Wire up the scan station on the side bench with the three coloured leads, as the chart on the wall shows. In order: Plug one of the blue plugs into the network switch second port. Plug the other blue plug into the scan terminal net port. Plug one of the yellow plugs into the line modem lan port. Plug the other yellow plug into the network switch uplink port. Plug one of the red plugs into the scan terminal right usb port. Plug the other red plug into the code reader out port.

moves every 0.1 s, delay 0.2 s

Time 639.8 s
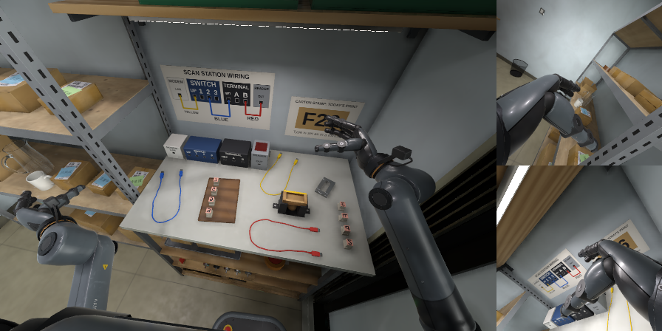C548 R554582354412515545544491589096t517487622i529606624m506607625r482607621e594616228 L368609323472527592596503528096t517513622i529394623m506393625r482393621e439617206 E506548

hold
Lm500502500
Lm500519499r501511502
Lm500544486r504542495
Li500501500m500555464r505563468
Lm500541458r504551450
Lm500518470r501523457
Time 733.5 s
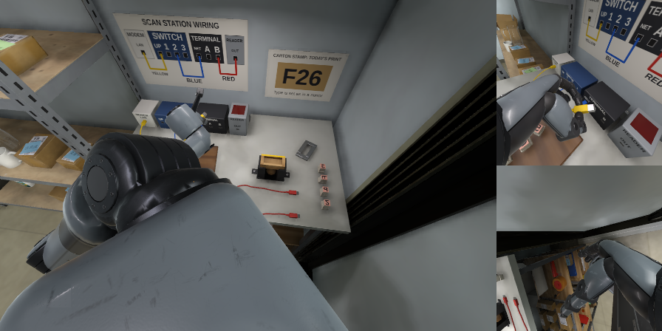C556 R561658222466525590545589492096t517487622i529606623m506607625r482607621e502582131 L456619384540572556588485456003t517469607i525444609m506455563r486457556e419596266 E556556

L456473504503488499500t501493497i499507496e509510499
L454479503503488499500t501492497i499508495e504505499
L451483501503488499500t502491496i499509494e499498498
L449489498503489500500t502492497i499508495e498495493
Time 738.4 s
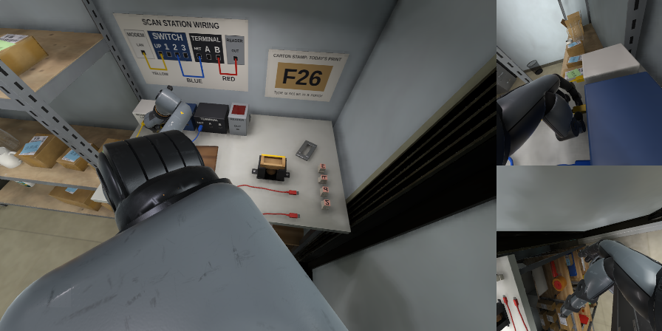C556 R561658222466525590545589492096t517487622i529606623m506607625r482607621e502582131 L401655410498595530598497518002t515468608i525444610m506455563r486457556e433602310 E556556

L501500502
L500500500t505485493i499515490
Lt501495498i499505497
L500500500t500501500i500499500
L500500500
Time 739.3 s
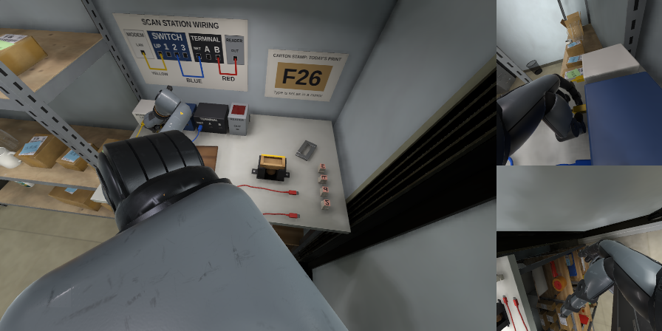C556 R561658222466525590545589492096t517487622i529606623m506607625r482607621e502582131 L401655409498595530598497517005t515470608i525441610m506455563r486457556e433602309 E556556

Lt501499500i501497500m500501505r500502504
Li500498499m500500506r500501505
L500500499501500500500t501498500i500499499m500500506r500501505
L500500498503500500500t501499500m500500506r500501506
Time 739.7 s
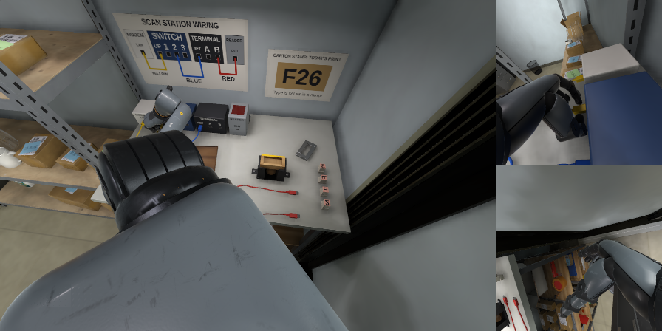C556 R561658222466525590545589492096t517487622i529606623m506607625r482607621e502582131 L401655409498595530598497517009t516472608i525438610m506456566r487458558e433602309 E556556

L500501496506500500500m500501505r500501505
L500501493510501499500m500501504r500501504e493504478
L499502490513502498500m500500502
L499502489514502498500r500500501
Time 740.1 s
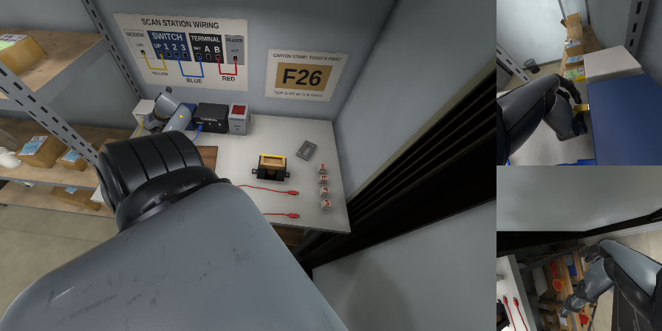C556 R561658222466525590545589492096t517487622i529606623m506607625r482607621e502582130 L401655408498593536598495517007t517470608i525437609m506456573r487460565e433603306 E556556

L499502490514501498500
L500501493511501498500
L500501495508501499500
L500501497
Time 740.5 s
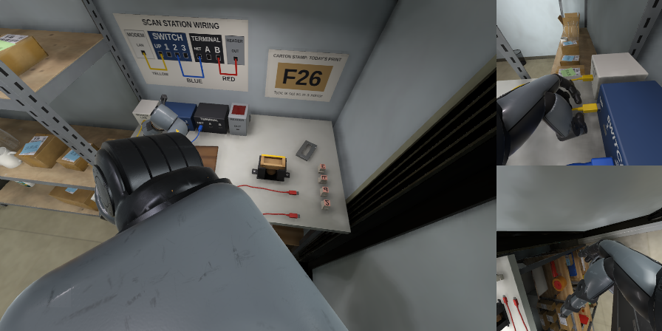C556 R561658222466525590545589492096t517487622i529606623m506607625r482607621e502582131 L401655405503583556599489512007t517470608i525437609m506456575r487460566e430607291 E556556

hold
hold
Lt501498500i500503500
Lt500495500i499505500
hold
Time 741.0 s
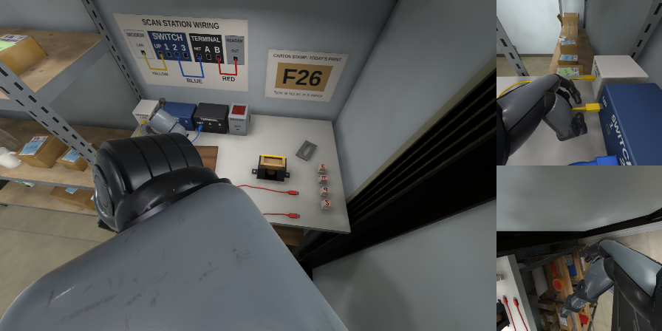C556 R561658222466525590545589492096t517487622i529606623m506607625r482607621e502582131 L401656404503581558599488512007t517470608i525437609m506456575r487460566e430607289 E556556

Li500504500
Lt500498500
Lt500502500i500501500
Lt501498498i500504498m500500499r500500499
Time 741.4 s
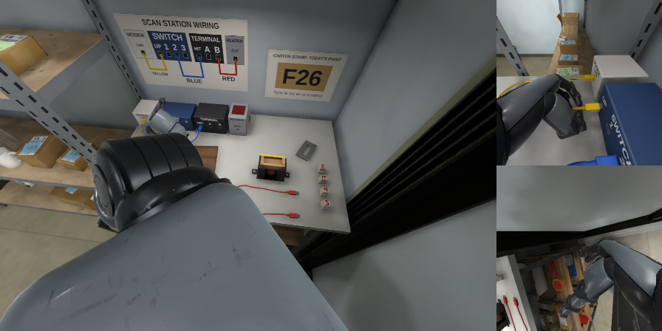C556 R561658222466525590545589492096t517487622i529606623m506607625r482607621e502582131 L401656404503581558599488512000t517466608i525443609m506456575r487460566e431607289 E556556

Lt500498500i500501500m500500501r500500501
Lt501497499i500502499m500501500r500501500
L501499502t501495498i500504498m500500497r500500498
L501499503t500499500i500499500m500499500r500499500
L501499504i500498501m500500501r500500501
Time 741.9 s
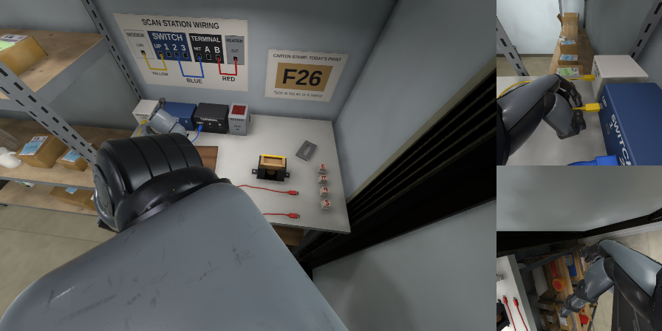C556 R561658222466525590545589492096t517487622i529606623m506607625r482607621e502582131 L401656404503581558599488512000t517464607i525445608m506456575r487460567e431607289 E556556

L502498505t500501501m500500502
L501499504i500499501
Li500499501
hold
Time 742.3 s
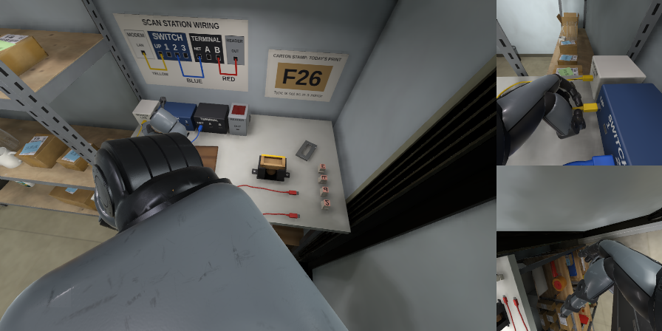C556 R561658222466525590545589492096t517487622i529606623m506607625r482607621e502582131 L401655405503581558599488512000t517463607i525444608m506456575r487460567e431607290 E556556

hold
hold
L502500503i500500501
hold
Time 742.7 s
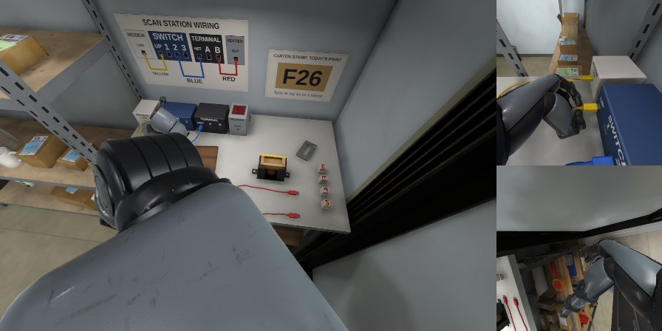C556 R561658222466525590545589492096t517487622i529606623m506607625r482607621e503582131 L401655405503581558599488512000t517464608i525443609m506456575r487460567e431607291 E556556

hold
L501500502
hold
hold
hold
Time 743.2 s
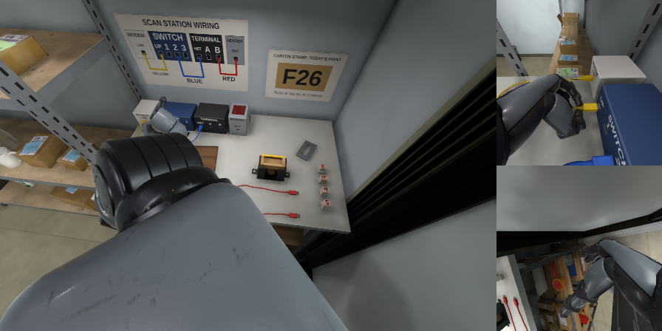C556 R561658222466525590545589492096t517487622i529606623m506607625r482607621e503582131 L401655405503581558599488512000t517464608i525443609m506456575r487460567e431607291 E556556

Li500501501
L501500503
hold
hold
hold
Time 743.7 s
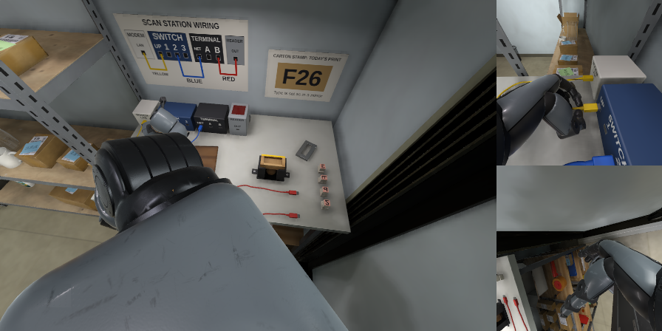C556 R561658222466525590545589492096t517487622i529606623m506607625r482607621e503582131 L401655405503581558599488512000t517464608i525444609m506456575r487460567e431607291 E556556

hold
hold
Li500499500
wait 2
L502499505
L503498507
L504498510
L504499511i500501501
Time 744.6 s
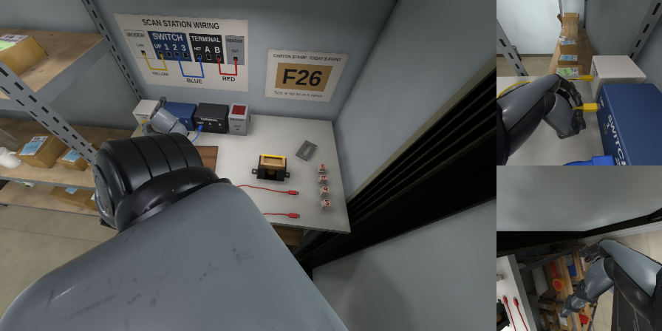C556 R561658222466525590545589492096t517487622i529606623m506607625r482607621e503582131 L401655406503581558599488512000t517464608i525443609m506456575r487460567e431607291 E556556

hold
L506500509
L505500507
L504500505
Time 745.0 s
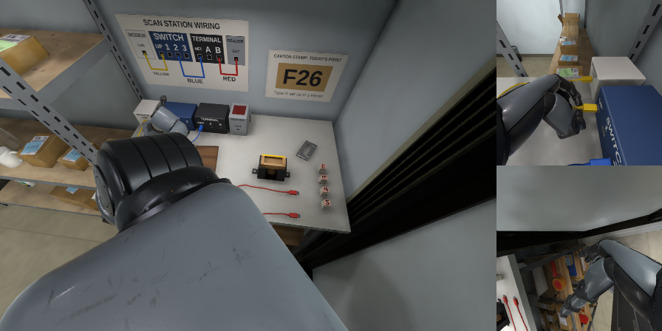C556 R561658222466525591545589492096t517487622i529606623m506607625r482607621e503582132 L401655407502581558599488513000t517464608i525443608m506456575r487460567e432607293 E556556

L500500500i500501501
L499500498
L498500498
hold
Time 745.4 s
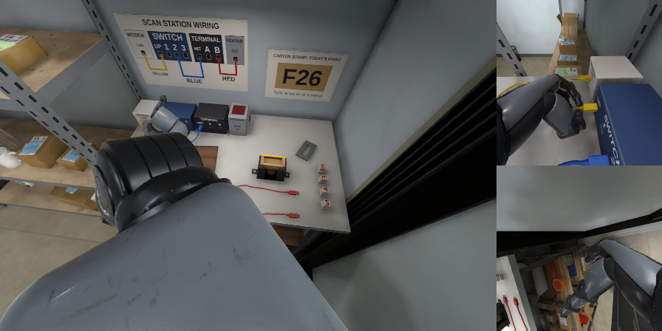C556 R561658222466525590545589492096t517487622i529606623m506607625r482607621e502582131 L401655406503581559599488512000t517464608i525443609m506456575r487460567e431607291 E556556

L499500499
L499500499i500501499
R500500501 L499500499
Li500500499
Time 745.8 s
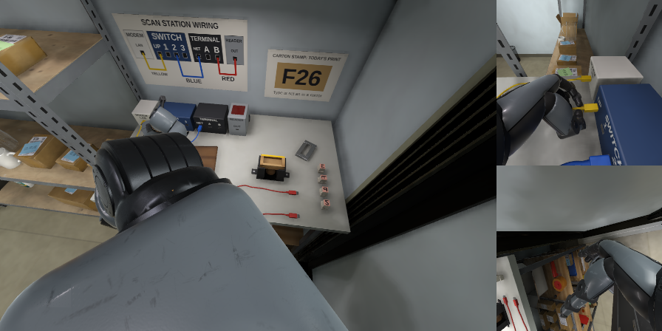C556 R561658222466525590545589492096t517487622i529606623m506607625r482607621e502582131 L401655406503581558599488512000t517464608i525444610m506456575r487460567e431607291 E556556

R500500500 Lt500502500i500497500
Lt500508500i501491500
Lt500511500i501488500
R500500499 L501500500
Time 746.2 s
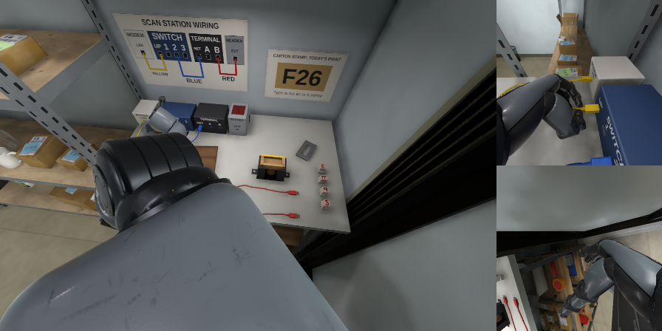C556 R561658222466525590545589492096t517487622i529606623m506607625r482607621e502582131 L401655406503581558599488512000t517465608i525443609m506456575r487460567e431607290 E556556

Lt500505500
hold
L500498500
L500493497e494497495
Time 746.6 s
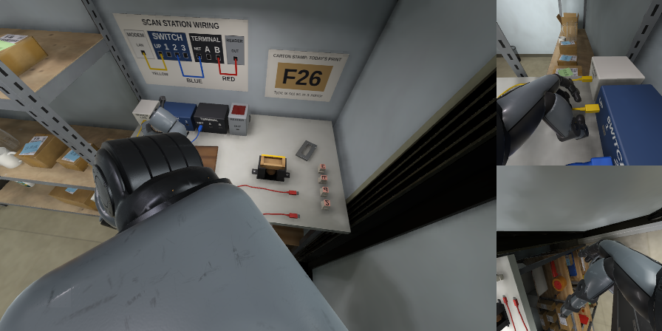C556 R561658222466525590545589492096t517487622i529606623m506607625r482607621e502582131 L401655406503581558599488512014t517475608i526432609m506456575r487460567e431607290 E556556

L500486492
L507477486501502500500
L516472482501505500500
L530477482501508499500
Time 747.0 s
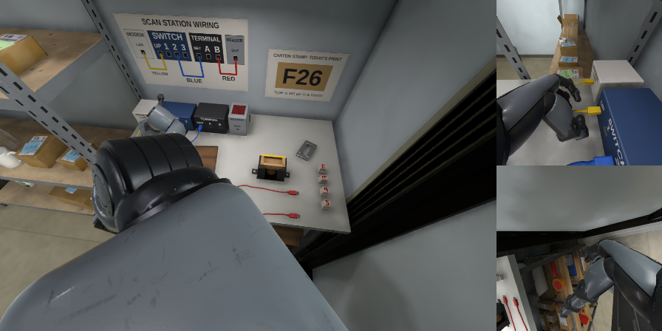C556 R561658222466525590545589492096t517487622i529606623m506607625r482607621e502582130 L401650403503581559599488511015t517475608i526432609m506456575r487460567e429606288 E556556

L542484484502510499500e500500476
L547488486502511499500e501500478
L548490486502511499500e502500480
L548490486502511499500e503501482
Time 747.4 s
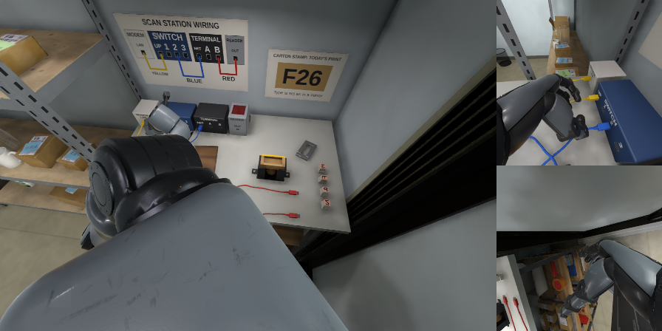C556 R561658222466525590545589492096t517487622i529606623m506607625r482607621e502582131 L419640395512579560599487496015t517475608i526432609m506456575r487460567e428606276 E556556

L547489485502512499500e503500483
L548490486501512499500e503500486
L548492486501512500500e502500490
L549493487500512500500e502501494
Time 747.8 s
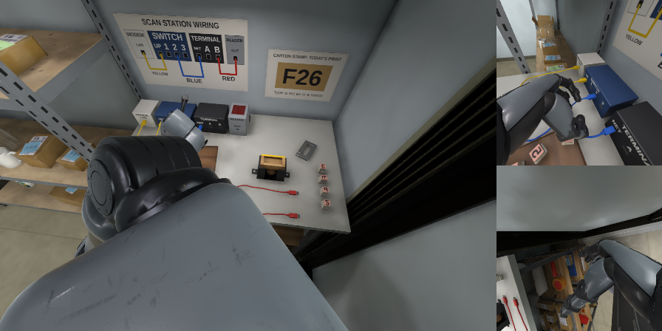C556 R561658222466525590545589492096t517487622i529606623m506607625r482607621e502582131 L437636389522577559597487481015t517475608i526432609m506456575r487460567e429606270 E556556

L549494487499512500500e502501498
L548494487498512501500e503501501
L548495487498512501500e503503504
L549495487498512501500e503504507
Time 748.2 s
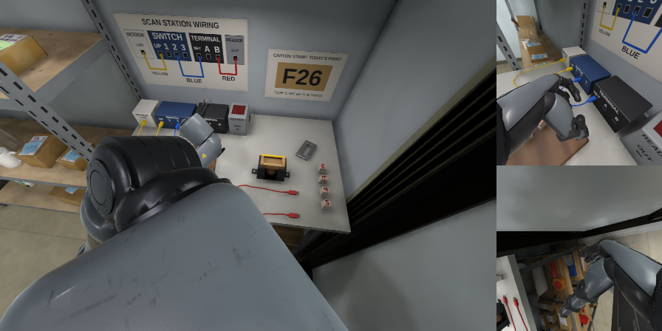C556 R561658222466525590545589492096t517487622i529606623m506607625r482607621e502582131 L459633383531578554593487465015t517475608i526432609m506456575r487460567e430607267 E556556

L549495487498512501500e504504509
L548495485498512501500e504504510
L547495483498513502500e504505510
L546496480497514503500e504504511
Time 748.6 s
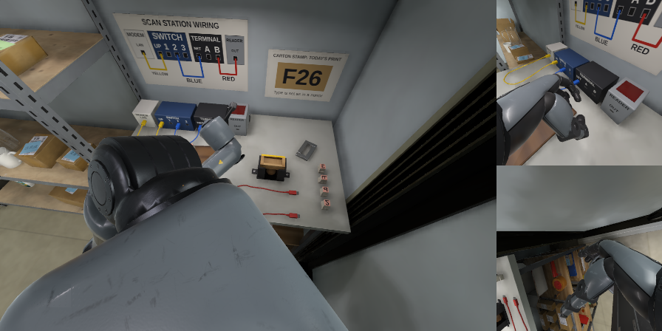C556 R561658222466525590545589492096t517487622i529606623m506607625r482607621e502582131 L483631376539580545584488447015t517475608i526432609m506456575r487460567e432609270 E556556

L545497477497515504500e504503511
L544498475497515504500e504504512
L543498475497515504500e506505514
L543498474497515504500e509506516
